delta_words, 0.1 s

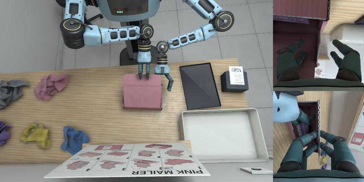R -27 775 297, -4 67 -74, -4 -74 -67, 0, tips 19 -5 129, 19 7 131, -19 7 130, -19 -5 130. L 65 863 256, -4 44 -90, 100 6 -1, 70, tips 19 43 131, 19 -43 131, -19 -43 131, -19 43 131. Base. Camera 1793, -8 96 27, 100 9 0

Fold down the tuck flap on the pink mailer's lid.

R right 0 tipaway 0t500527481i500457462m500459464r500541462 L right 2 up 11 away 23 tipaway 0 open 1t500500500i500500500m500499499r500500499 B500500500
